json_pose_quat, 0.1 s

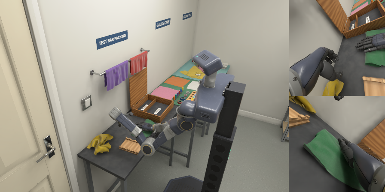R 488 2 757, 41 -1 -91, 91 -3 41, 28, tips 50 106 75, 27 144 97, 4 153 102, -18 145 98, -40 123 85. L 593 159 931, 9 -15 -98, -56 81 -18, 40, tips 15 -20 124, 21 -74 125, 4 -74 125, -13 -75 121, -28 -77 110. Base. Camera -173 1129 1831, 44 -76 -48, -86 -50 1
{"right": {"position": [0.488, 0.002, 0.757], "rotation": [0.151, 0.703, 0.679, 0.146], "gripper": 0.028, "thumb": [0.050, 0.106, 0.075], "index": [0.027, 0.144, 0.097], "middle": [0.004, 0.153, 0.102], "ring": [-0.018, 0.145, 0.098], "little": [-0.040, 0.123, 0.085]}, "left": {"position": [0.593, 0.159, 0.931], "rotation": [0.022, -0.299, 0.950, -0.086], "gripper": 0.040, "thumb": [0.015, -0.020, 0.124], "index": [0.021, -0.074, 0.125], "middle": [0.004, -0.074, 0.125], "ring": [-0.013, -0.075, 0.121], "little": [-0.028, -0.077, 0.110]}, "base": [0.000, 0.000, 0.000]}

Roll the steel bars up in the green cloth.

{"right": {"position": [0.497, 0.000, 0.750], "rotation": [0.150, 0.705, 0.680, 0.134], "gripper": 0.031, "thumb": [0.051, 0.103, 0.078], "little": [-0.040, 0.123, 0.084]}, "left": {"position": [0.594, 0.159, 0.931], "thumb": [0.015, -0.019, 0.124], "middle": [0.004, -0.075, 0.125], "ring": [-0.013, -0.076, 0.121]}}
